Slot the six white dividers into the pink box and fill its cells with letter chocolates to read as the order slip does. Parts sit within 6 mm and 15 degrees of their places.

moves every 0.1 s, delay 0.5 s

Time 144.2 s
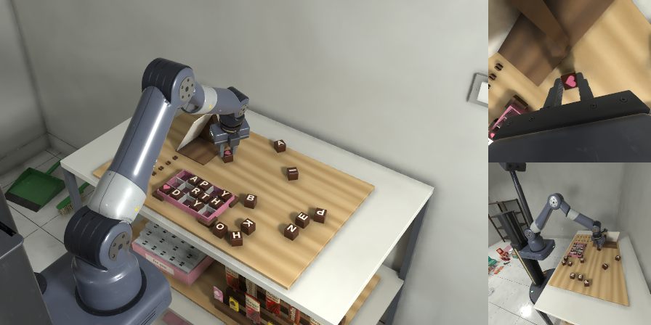C539 R488763585490597524592500540030e460656512

R490500446500487500500
R489502444500487500500
R489502444500487500500
R489502444499487500500
R490502445499487500500
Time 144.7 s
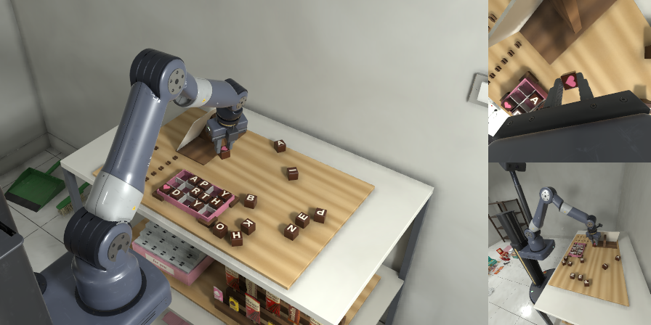C539 R485751571487597523587500550030e456644500

R491502450499488500500
R492502456500489500500
R494501468500492500500
R496501481499495500500
R498500491
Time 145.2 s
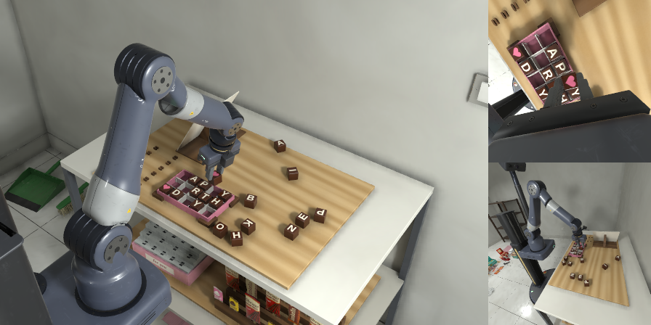C539 R480751542482597519572500569030e453634485

hold
hold
hold
hold
hold
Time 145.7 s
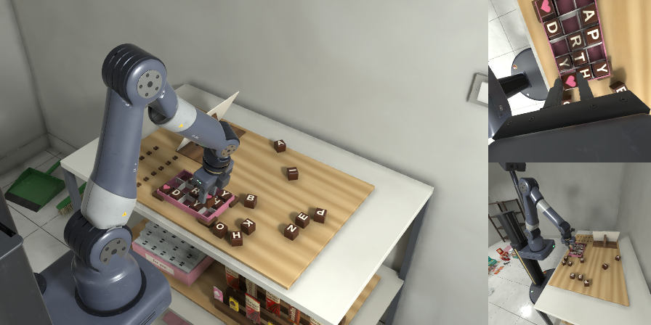C539 R476752522479597516559500581030e450630475

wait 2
R499504499
R498508498
R498511498
R499511499
R500510499
R499508498
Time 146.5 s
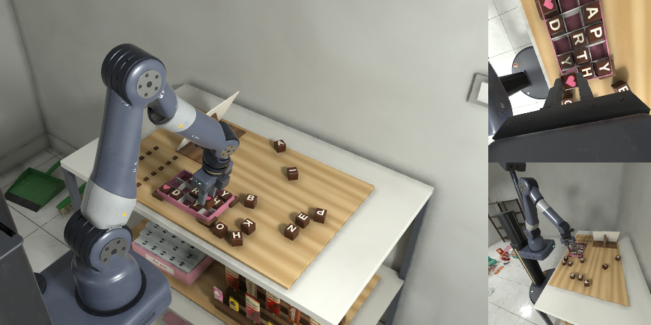C539 R476752521479597515559500581030e450629475

R500506498
R500506499
R500506499
R500506499
R500505499
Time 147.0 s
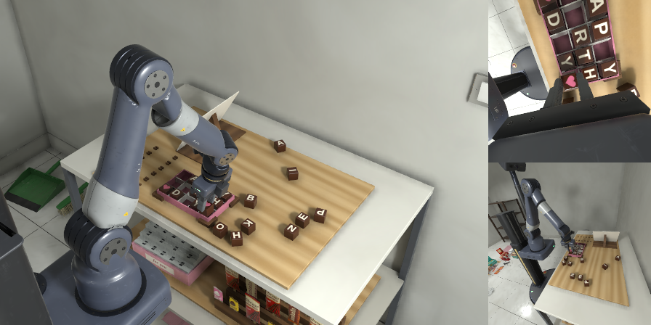C539 R475758520479597515559500581030e453631478

R500503499500500500504
R500502500
hold
hold
hold
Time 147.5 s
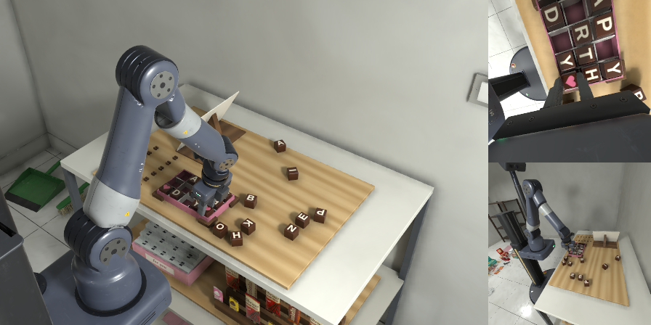C539 R475762520479597515559500581030e455633480

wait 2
R500493499
R502487499
R511483499500499499500
R523483499499498498510
R538488499498496497500
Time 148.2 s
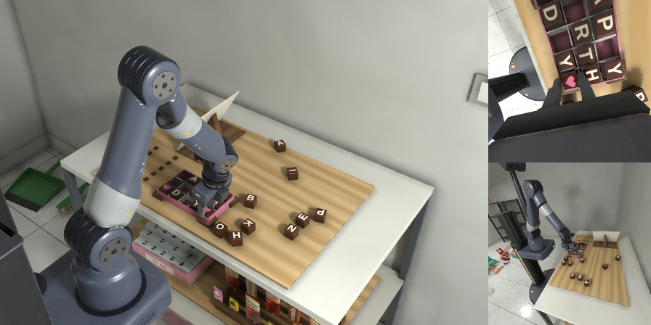C539 R475763520479597515559500581034e456633481

R549494499497494496500
R554499499497494496500
R555501499498494495500
R555502499498494495500
R555502499497494495500
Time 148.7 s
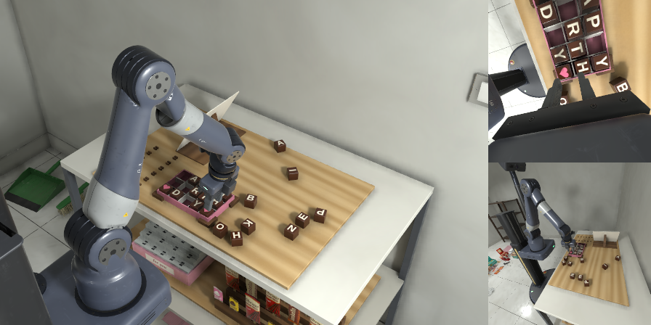C539 R482755520481597514557500582039e454632478

R554502499497494495500
R555501499498494494500
R555501499498495494500
R554501499498495495500
R550501499498494495500
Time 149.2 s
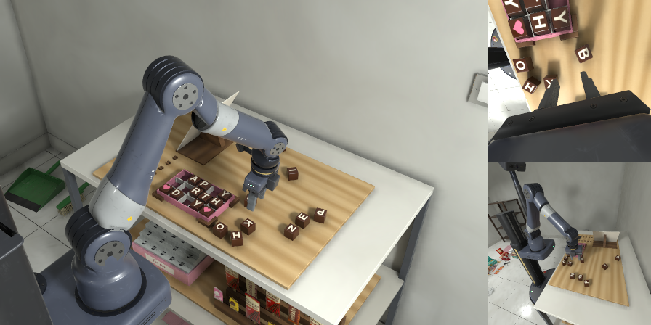C539 R512755520487599507547500588044e467639480

R545501500499495495500
R532501500499497496500
R519500499499498498500
R508499499500499499500
hold
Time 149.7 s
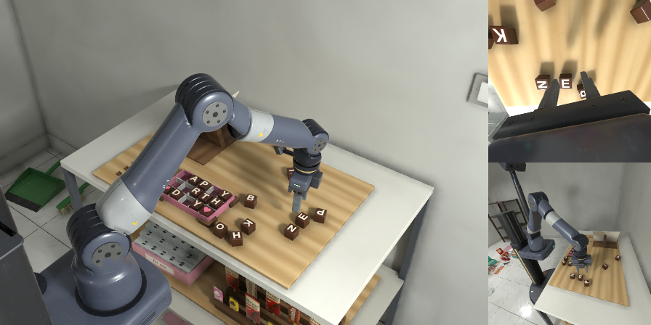C539 R542756520495600501537500593044e481650484

hold
hold
hold
hold
hold
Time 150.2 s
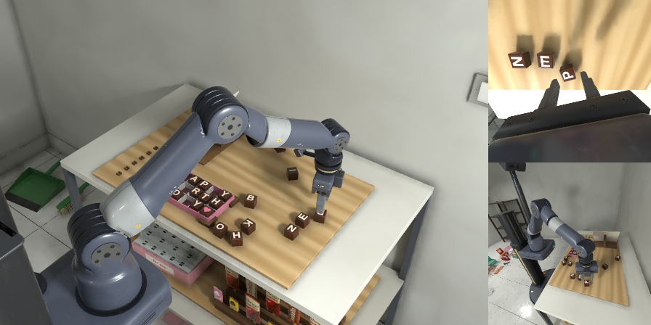C539 R555757520500600500533500594044e489659485

hold
R499499500
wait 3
R498502499
R498506498
R498512497
R499515496
R499512498
R499508499
hold
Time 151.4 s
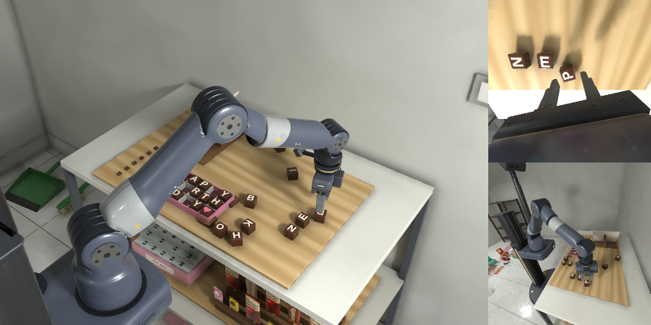C539 R555757520500600500533500594044e489658485

hold
R499499499500500499484
R499500499
hold
hold
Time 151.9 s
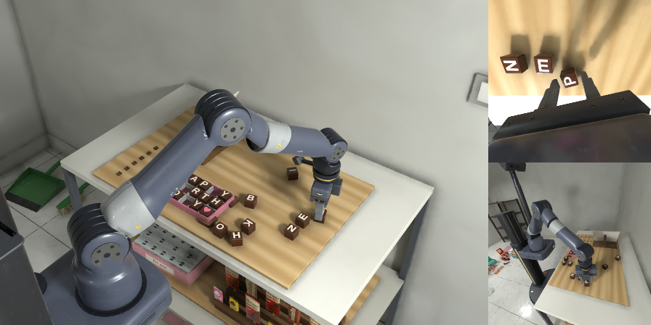C539 R554764519500600500533500594044e490661485

hold
hold
R499494500
R499486500500501500500
R496475501500505500500
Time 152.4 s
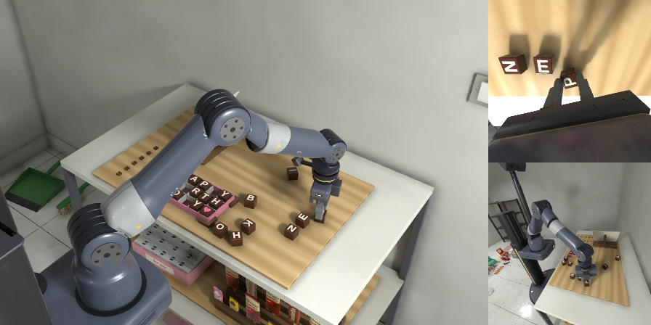C539 R554764519501600500533500594030e490660485

R491469502500511500500
R483473504500521500500
R476482506500530501500
R473492507500534501500
R472498508500536500500
R471500508500537500500
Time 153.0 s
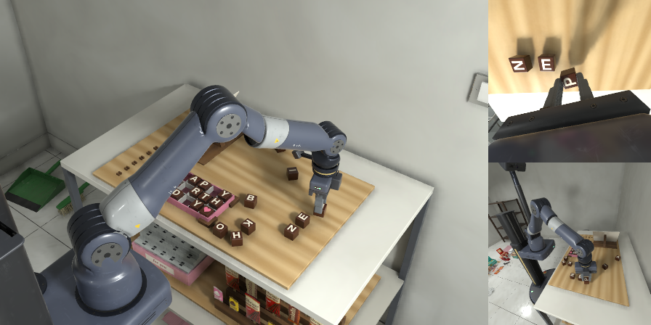C539 R553757519500600500538500592030e488658485

R471500508501537500500
R472501508501537501500
R472501507500537501500
R472500507500537501500
R472500508500537500500
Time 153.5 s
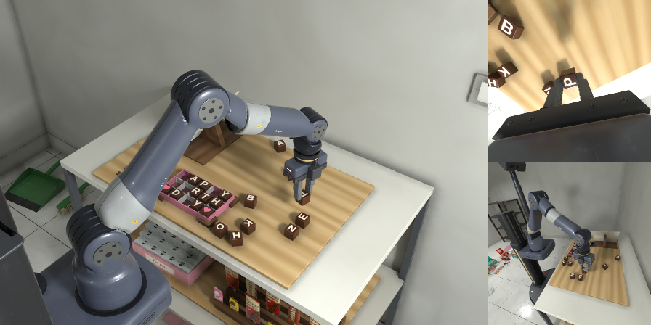C539 R540751523501600500583500556030e479649485

R472500508500537500500
R472501508500537501500
R472501508500537501500
R472501508500538501500
R472500507501537500500
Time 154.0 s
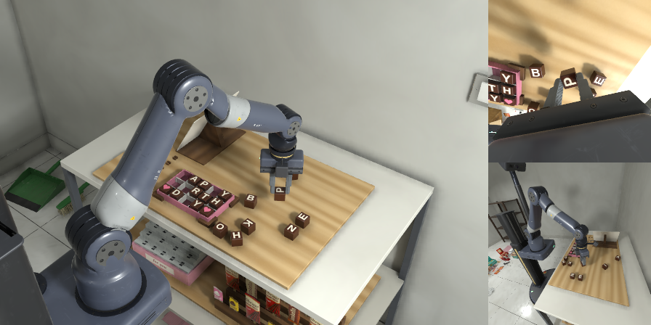C539 R525751528500600500599500490030e471643486

R472500507501537500500
R473500508500537500500
R472501508500537501500
R472501508500537501500
R472500507500537501500
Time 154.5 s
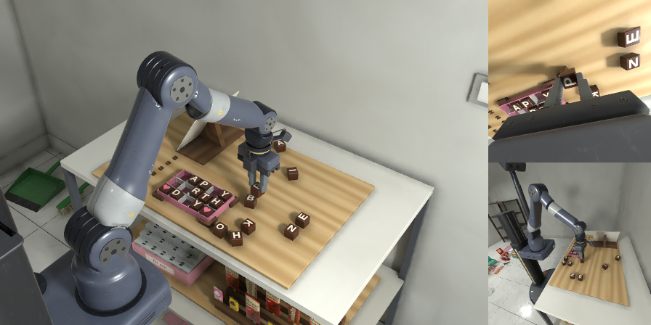C539 R510752532500600500569500428030e463639487

R472500507500537500500
R473501507500536500500
R475501507501534501500
R478500506501530501500
R485500504500521500500
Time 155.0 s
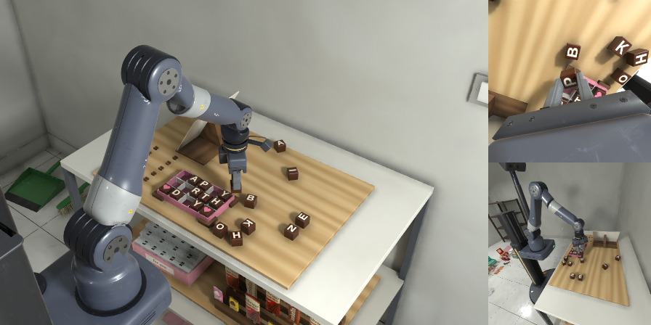C539 R495752537500600500507500400030e456637488

R490500502500513500500
R496500501500506500500
hold
R500499499
hold
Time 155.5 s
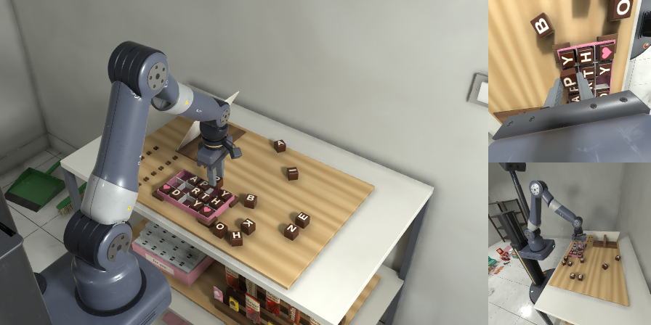C539 R481753541500600500448500414030e449635489

hold
hold
hold
hold
hold
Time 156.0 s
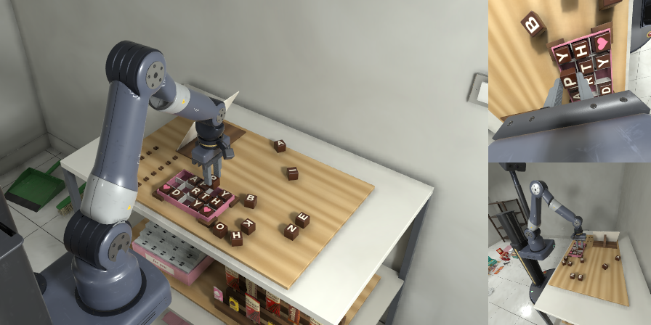C539 R480753541501600500441500419030e448635490

hold
hold
R501500499
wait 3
R501503499
R502508498501500501500
R502511499
R502511499
R501511500
R501511500
R501509501
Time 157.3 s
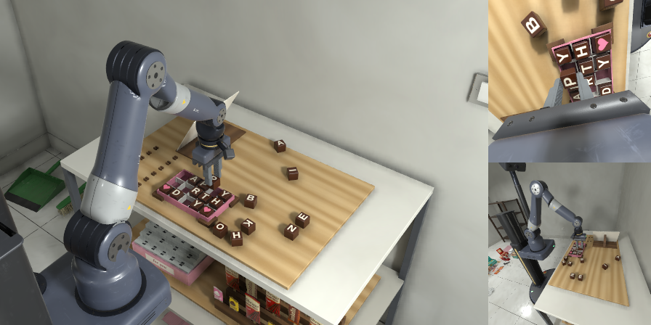C539 R480754541501600500442500419030e449635490

R500507500
R500505499
R500504499500500500504
R500503499
hold
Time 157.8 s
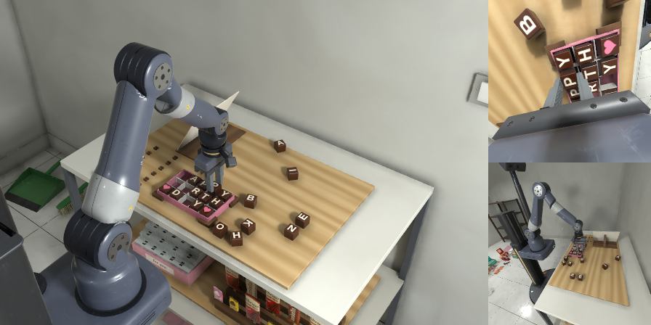C539 R481760541500600501442500419030e451638494

hold
hold
hold
hold
R500493499
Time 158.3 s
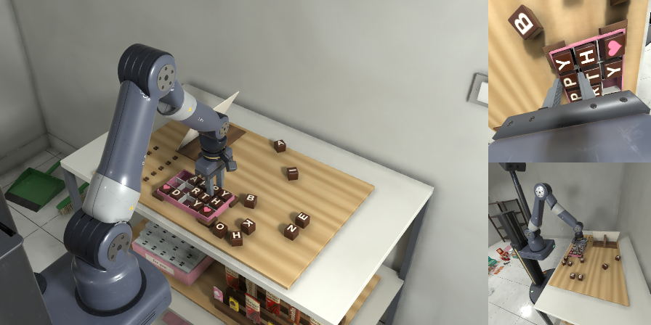C539 R481763541499600500442500419034e453639495

R502486500
R510482503500496500500
R521483508500491500510
R533488512500486500500
R542495515500483500500
R546499517500481499500
R547501518500481499500
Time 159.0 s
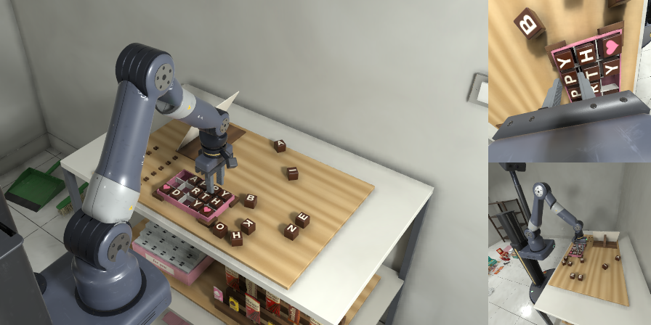C539 R482760542500600501442500418034e452638494

R546501517500481499500
R546501517500481500500
R545501517501481500500
R546502518501481499500
R543501516500482499500
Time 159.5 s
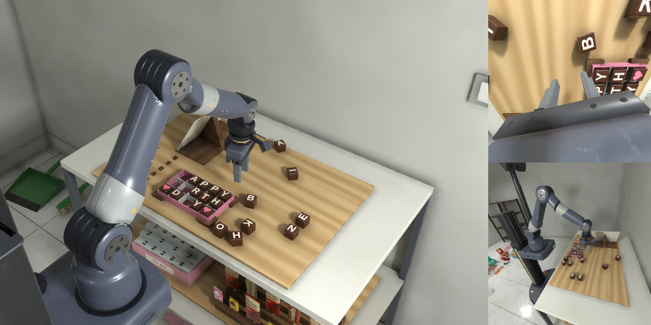C539 R502756550500600500469500405044e460643497

R538501514500485499500
R527500510501489499500
R517500506501493499500
R508499503
R502499501500499500500
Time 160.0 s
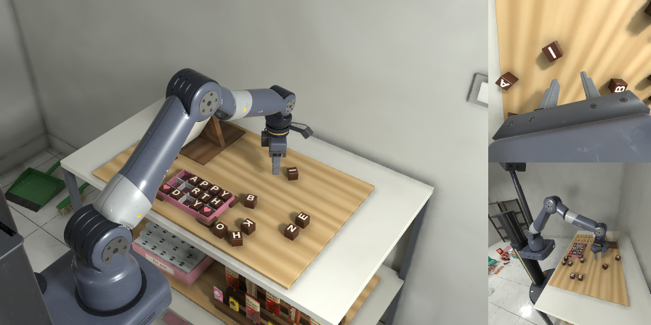C539 R527757560500600500504500400044e474659504

hold
hold
hold
hold
hold
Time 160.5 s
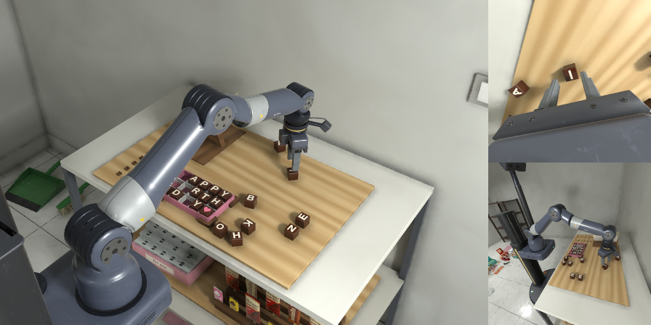C539 R538757564500600500519500402044e481670508

R500503498
R500507498
R500512497500501500500
R499515497
R500513498
R500508499500500500484
R500504499
hold
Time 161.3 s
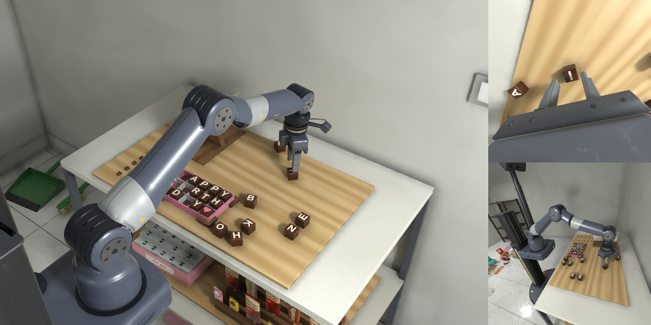C539 R538759564500600500519500402044e482671508

hold
hold
hold
hold
hold
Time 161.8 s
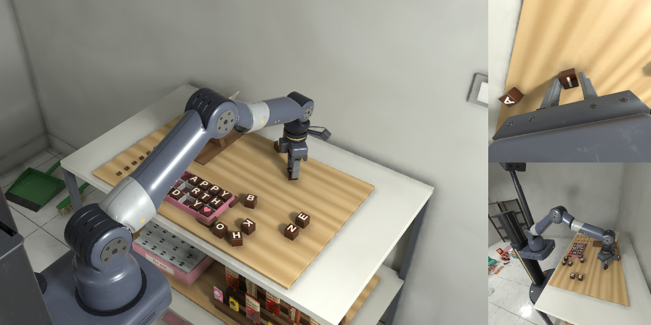C539 R538765563500600500518500402034e483674509

hold
R499499500
hold
R499499499
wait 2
R499493499
R498486499
R494476498501499500500
R486471496500496500500
R472474493500492500500
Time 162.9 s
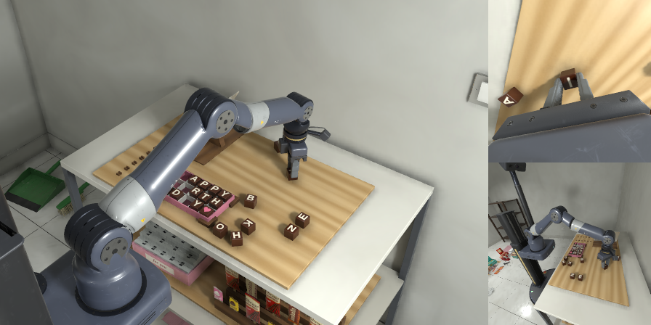C539 R538765563500600500518500402030e482673509

R459482490500489500500
R453491488500488500500
R450497488500486500500
R449501487500486500500
R449502487500486500500
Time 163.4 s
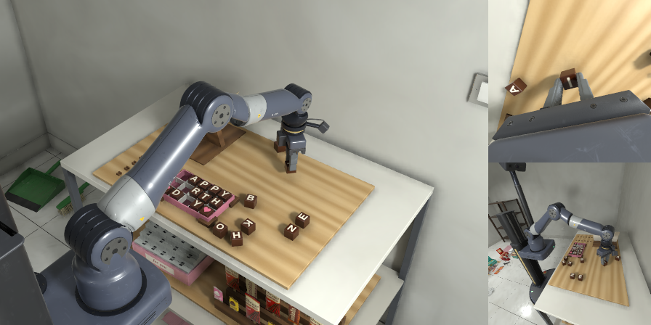C539 R535756563500600500521500402030e479667506

R450501488500486500500
R449501487499486500500
R450501487499487500500
R449502488500486501500
R450501488500486501500
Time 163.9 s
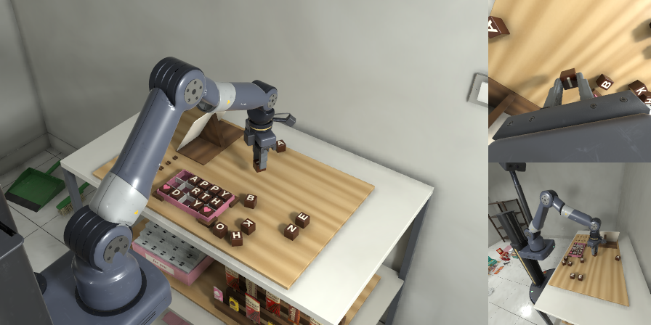C539 R510752557500600500543500410030e465648500

R451501488500487501500
R455501488500488500500
R461501490500489500500
R474501493500493501500
R485500495500496501500
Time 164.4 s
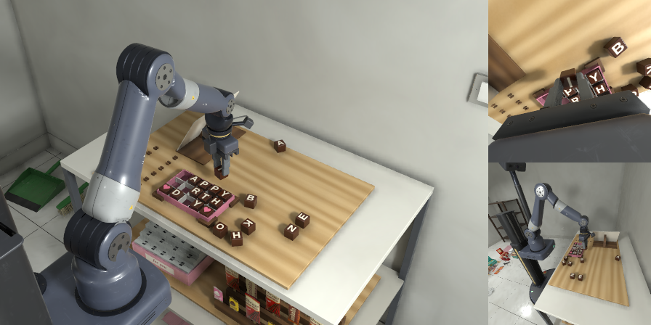C539 R483753550501600500566500425030e450638495

R493500497
hold
hold
R501499500
hold
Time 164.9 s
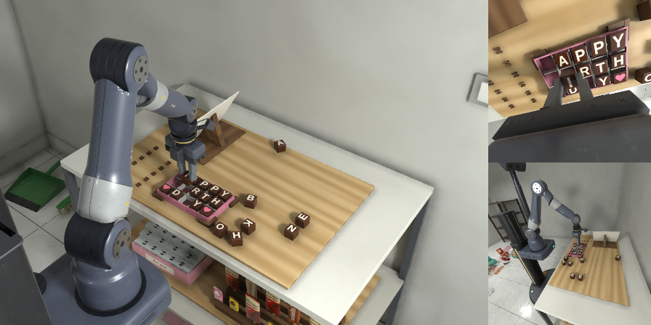C539 R461754545501600500580500440030e440633491

hold
hold
hold
hold
hold
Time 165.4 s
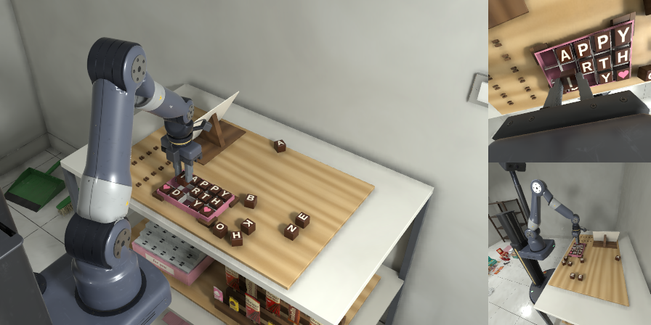C539 R459754545500600500581500441030e439633491

hold
R501504500
R502508500
R501510500
R500511500
R499511500
R499510500
R499509500
R499507500
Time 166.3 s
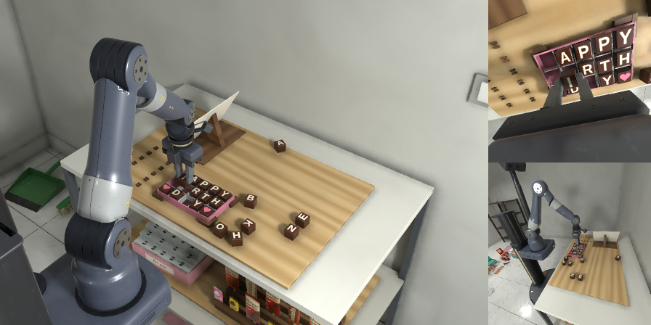C539 R460756545500600500581500441030e440634492

R500506499
R500505499500500500504
hold
R500501499
hold
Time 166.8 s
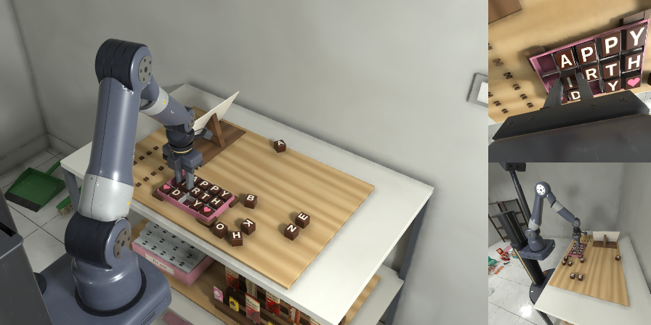C539 R459762545500600500581500441030e441636496

hold
hold
hold
R500494499
R501487500
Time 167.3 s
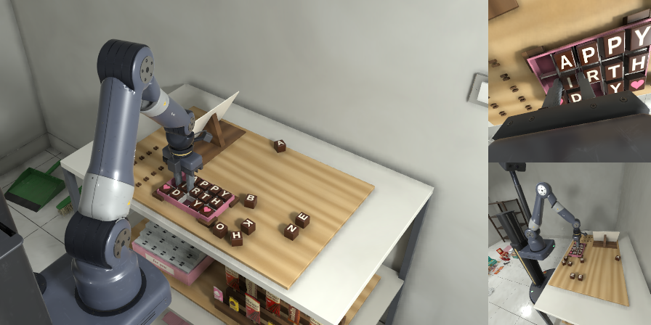C539 R459764545500600500581500441034e441637498

R508481506501501499500
R517479512501503499510
R529484521502506498500
R539491528503509498500
R544497531504509497500
R544500531504509496500
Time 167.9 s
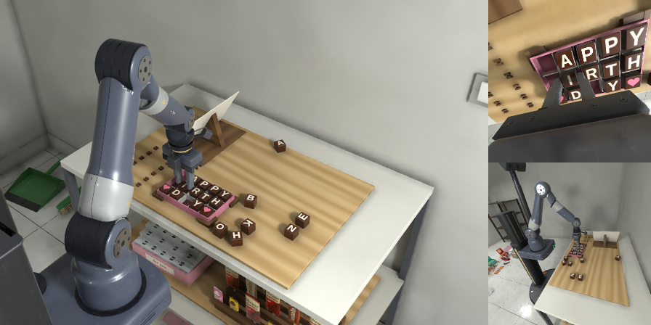C539 R459760546500600500581500441034e441636496

R544501532503509496500
R543501532503509497500
R544501531504509496500
R544500531504509496500
R544500532503510496500
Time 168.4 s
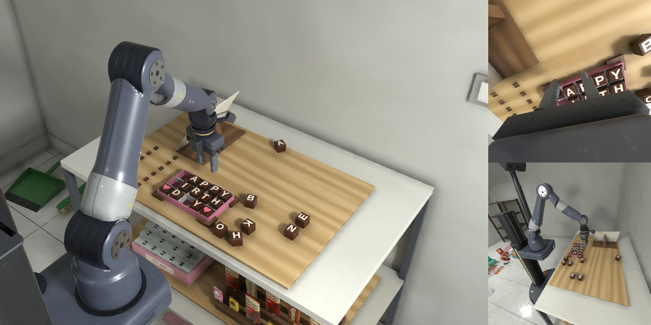C539 R478755560505600505572500431044e447639499

R543501532503510496500
R544501531503509495500
R544500530503509495500
R539500528503508496500
R535500524503507496500
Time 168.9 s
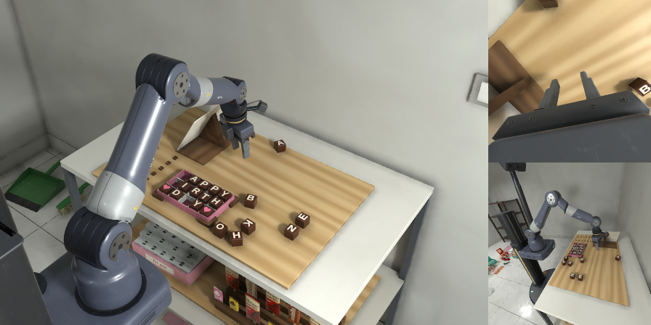C539 R502756578512599509559500419044e457652509

R525500518502505497500
R515499511501503498500
R506498504
hold
R500499499
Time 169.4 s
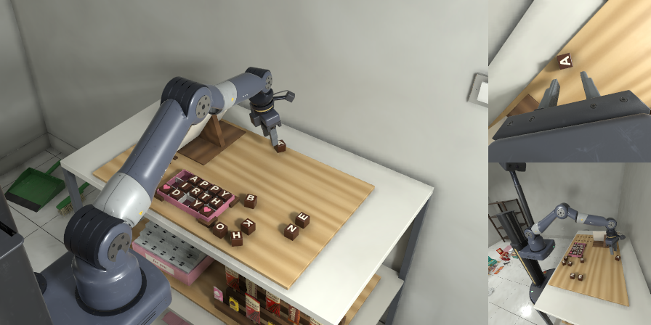C539 R525757595521597510544500410044e468672519

hold
hold
hold
hold
hold
hold
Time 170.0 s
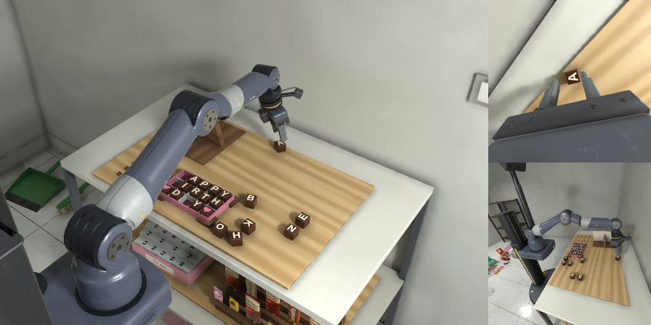C539 R530757599524597510540500408044e471683523

hold
R499498499
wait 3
R501502498
R501506497
R501510496
R501512497
R500511498
R500508499500500500484
R500503499
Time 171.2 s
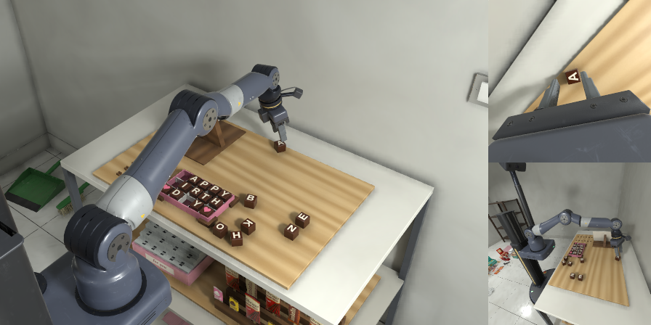C539 R530757599524597510540500409044e471683523

R500501499
hold
hold
hold
hold
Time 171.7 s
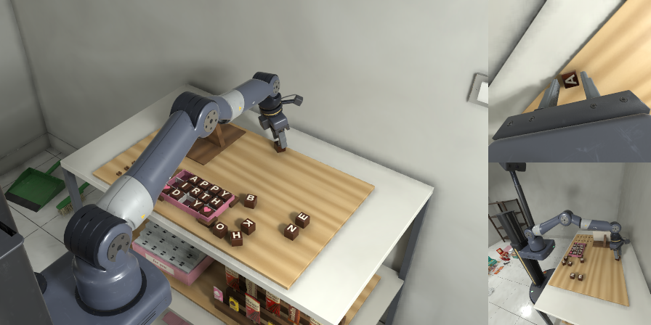C539 R531763598524597510540500409041e472685523

R499494499
R498487498
R495476494501502500500
R489470488500505500500
R478474478500509500500
R469484469500513500500
R464492463500516500500
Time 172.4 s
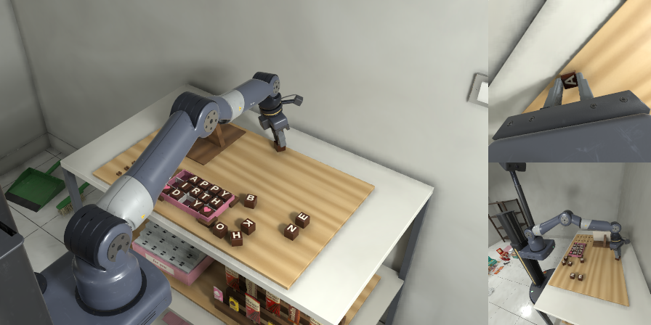C539 R531761598524597510540500409030e472685523

R463498462500517500500
R462501462499517501500
R462502462499517501500
R461502461500517500500
R461501462500517500500
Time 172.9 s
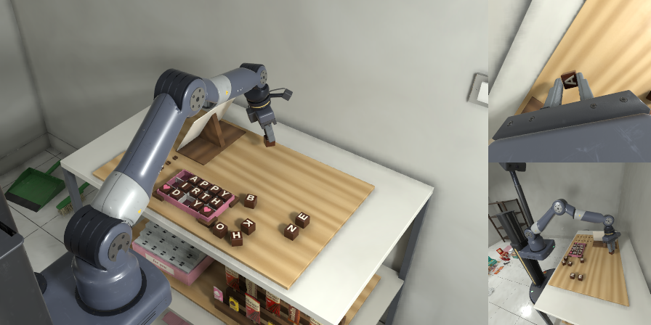C539 R520750587526596507525500403030e465665517

R461501462499517501500
R461501462499517501500
R461501461500517501500
R462501462500517500500
R461502462500517500500
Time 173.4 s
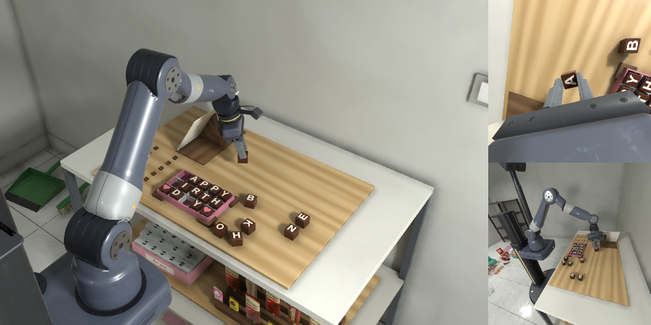C539 R499751567527596499494501400030e453647506

R463502463499516501500
R466501466499515501500
R471500471500513501500
R479500480500509500500
R488500488500506500500
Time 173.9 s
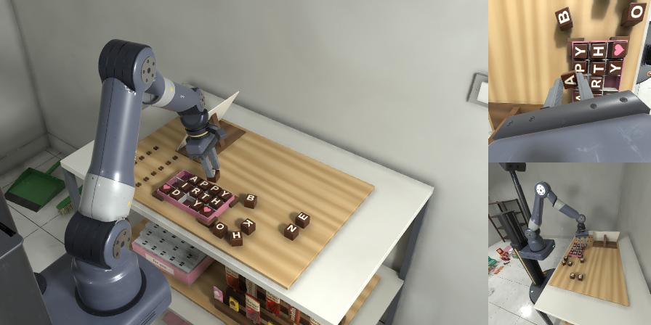C539 R478752546525596491462501407030e443637496

R495500494
hold
hold
R500500500
hold
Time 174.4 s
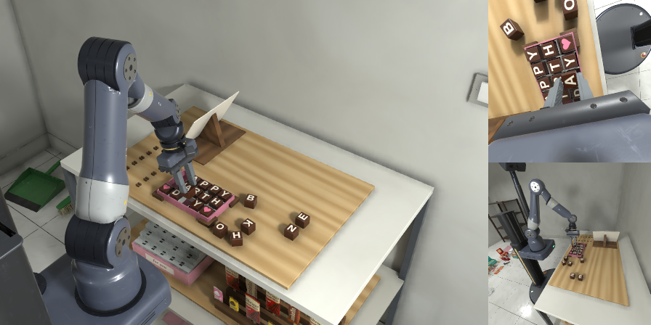C539 R463752532522596486442501418030e435631488

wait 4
R501500500
hold
hold
hold
R500503499
R501507500
